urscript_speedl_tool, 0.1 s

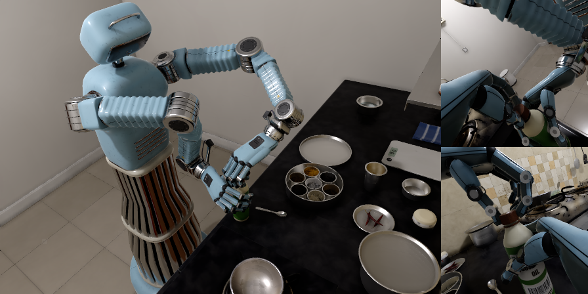R 10 790 773, 86 49 11, 19 -12 -98, 34, tips 17 60 128, 26 108 128, 7 112 128, -11 121 123, -27 121 106. L -2 703 758, -2 100 -1, 88 2 47, 18, tips 16 -73 128, 24 -111 127, 6 -104 127, -11 -104 122, -28 -106 106. Camera 1730, -6 60 79, 100 10 0

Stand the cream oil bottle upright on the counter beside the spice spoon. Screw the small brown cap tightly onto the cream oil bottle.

speedl(in_tool([0.000, 0.000, 0.000, 0.00, 0.00, 0.00]), a=5) # right
rq_move(212) # right
set_thumb([0.000, 0.000, 0.000]) # right
set_index([0.000, 0.000, 0.000]) # right
set_middle([0.000, 0.000, 0.000]) # right
set_ring([0.000, 0.000, 0.000]) # right
set_little([0.000, 0.000, 0.000]) # right
speedl(in_tool([0.000, 0.000, 0.000, -0.03, 0.01, -0.13]), a=5) # left
rq_move(212) # left
set_thumb([0.000, 0.021, 0.000]) # left
set_index([-0.001, -0.031, 0.000]) # left
set_middle([0.000, -0.030, 0.000]) # left
set_ring([0.000, -0.022, 0.001]) # left
set_little([-0.001, -0.022, 0.000]) # left
